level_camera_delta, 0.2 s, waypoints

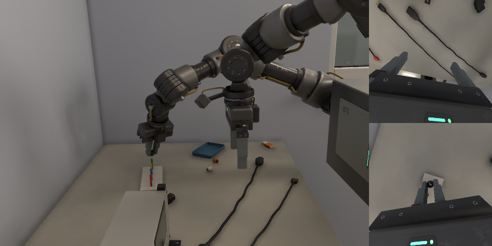R -133 440 1142, -23 91 36, 84 0 55, 16. L 112 311 772, 0 100 0, 0 0 100, 110. Base. Camera 519, -1 29 96, 100 4 0

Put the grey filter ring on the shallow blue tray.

R502500501500501500493 L500500500 B500500500
